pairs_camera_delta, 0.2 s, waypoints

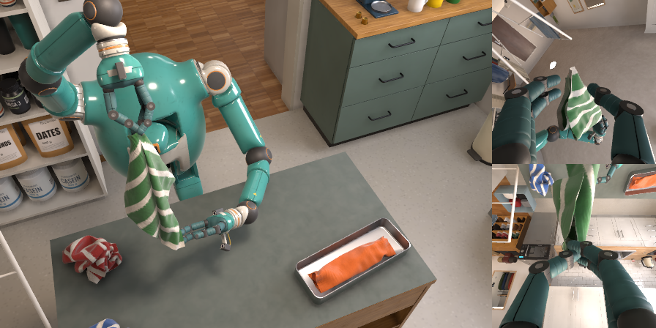R -226 -72 890, 21 95 22, 92 -27 29, 0, tips 0 3 142, 12 -1 145, -12 9 146. L -144 189 1152, -62 18 -76, 75 -16 -65, 40, tips 0 29 145, 12 -28 147, -12 -28 146. Base. Camera 2101, -1 -66 -76

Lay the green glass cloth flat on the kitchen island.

R: position x=+0 y=+0 z=+0 grip=+1 thumb thumb_x=+0 thumb_y=+17 thumb_z=-11 index index_x=+0 index_y=-15 index_z=-9 middle middle_x=+0 middle_y=-16 middle_z=-9 | L: position x=-6 y=+1 z=-6 rotation rx=+0.1 ry=+0.0 rz=-0.1 grip=-1 thumb thumb_x=+0 thumb_y=+0 thumb_z=+0 index index_x=+0 index_y=+0 index_z=+0 middle middle_x=+0 middle_y=+0 middle_z=+0 | base forward=+0 left=+0 turn_left=+0.0
